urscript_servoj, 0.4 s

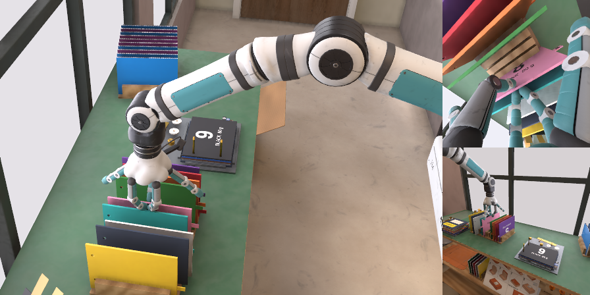R joints 1 67 57 0 55 -94, 758 -14 157, 0 0 -100, -5 100 0, 12, tips 0 -14 146, 112 -36 130, 8 11 147, -8 11 147, -113 -37 129. Torso joints 841. Base. Camera 462 920 1076, 11 -78 -61, -98 -19 6
servoj([0.0215, 1.1743, 1.0017, 0.0004, 0.9650, -1.6400])
rq_move(236)
set_thumb([0.000, -0.014, 0.146])
set_index([0.112, -0.036, 0.130])
set_middle([0.008, 0.011, 0.147])
set_ring([-0.008, 0.011, 0.147])
set_little([-0.113, -0.037, 0.129])
set_torso([0.841])
set_base([0.000, 0.000, 0.0000])

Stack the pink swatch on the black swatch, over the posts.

servoj([0.0214, 1.1861, 0.9980, 0.0004, 0.9564, -1.6397])
set_thumb([0.000, -0.014, 0.147])
set_middle([0.008, 0.011, 0.146])
set_ring([-0.009, 0.011, 0.147])
set_little([-0.112, -0.036, 0.130])
set_base([0.000, 0.000, 0.0001])
